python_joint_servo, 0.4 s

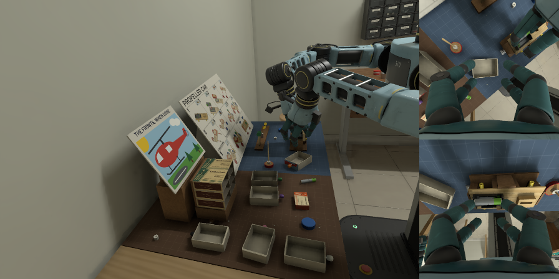R joints 96 -2 -94 67 -64 95 -19, 403 81 71, -34 1 -94, -3 -100 0, 41, tips 18 -30 131, 19 27 131, -19 22 130, -19 -22 130. L joints 87 78 -76 126 -76 77 -78, 413 211 109, 16 -38 -91, -61 -77 21, 45, tips 19 31 131, 19 -30 131, -19 -30 131, -19 31 131. Torso joints 565. Base. Camera 405 947 450, 35 -84 -41, -94 -32 -14
right.servo_j([1.681, -0.040, -1.635, 1.171, -1.114, 1.661, -0.323])
right.gripper.move(0.041)
right.move_thumb(0.018, -0.030, 0.131)
right.move_index(0.019, 0.027, 0.131)
right.move_middle(-0.019, 0.022, 0.130)
right.move_ring(-0.019, -0.022, 0.130)
left.servo_j([1.524, 1.355, -1.320, 2.194, -1.329, 1.342, -1.358])
left.gripper.move(0.045)
left.move_thumb(0.019, 0.031, 0.131)
left.move_index(0.019, -0.030, 0.131)
left.move_middle(-0.019, -0.030, 0.131)
left.move_ring(-0.019, 0.031, 0.131)
torso.move(0.565)
base.move(0.000, 0.000, 0.000)

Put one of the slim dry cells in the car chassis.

right.gripper.move(0.052)
right.move_thumb(0.019, -0.036, 0.131)
right.move_index(0.019, 0.033, 0.132)
right.move_middle(-0.019, 0.029, 0.130)
right.move_ring(-0.019, -0.029, 0.130)
left.move_thumb(0.019, 0.030, 0.131)
left.move_index(0.019, -0.031, 0.131)
